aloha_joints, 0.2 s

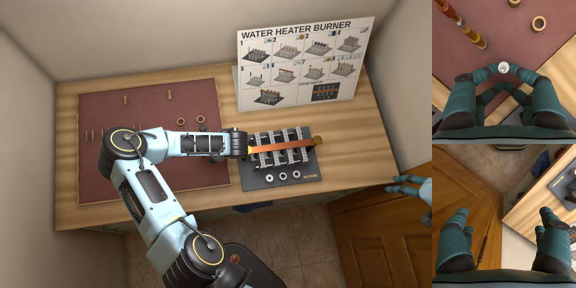R joints 77 17 -71 72 -107 100 141, 548 -77 241, 0 0 -100, 0 100 0, 112, tips 19 -66 131, 19 66 131, -19 66 131, -19 -66 131. L joints 43 81 -79 113 51 -76 -132, 340 445 57, -3 37 -93, 100 8 0, 13, tips 19 14 130, 19 -15 131, -19 -6 130, -19 6 130. Torso joints 821. Base. Camera 121 231 1077, 22 20 -95, 67 -74 0
[0.745, 1.406, -1.379, 1.974, 0.883, -1.331, -2.297, 0.11, 0.019, 0.014, 0.130, 0.019, -0.015, 0.131, -0.019, -0.006, 0.130, -0.019, 0.006, 0.130, 1.343, 0.305, -1.240, 1.250, -1.863, 1.743, 2.453, 1.00, 0.019, -0.066, 0.131, 0.019, 0.066, 0.131, -0.019, 0.066, 0.131, -0.019, -0.066, 0.131, 0.821, 0.000, 0.000, 0.000]

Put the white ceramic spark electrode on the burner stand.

[0.829, 1.508, -1.292, 2.125, 0.993, -1.468, -2.350, 0.00, 0.019, 0.008, 0.128, 0.019, -0.004, 0.126, -0.019, 0.003, 0.126, -0.019, -0.003, 0.125, 1.342, 0.306, -1.240, 1.251, -1.863, 1.743, 2.454, 1.00, 0.019, -0.066, 0.131, 0.019, 0.066, 0.131, -0.019, 0.066, 0.131, -0.019, -0.066, 0.131, 0.821, 0.000, 0.000, 0.000]
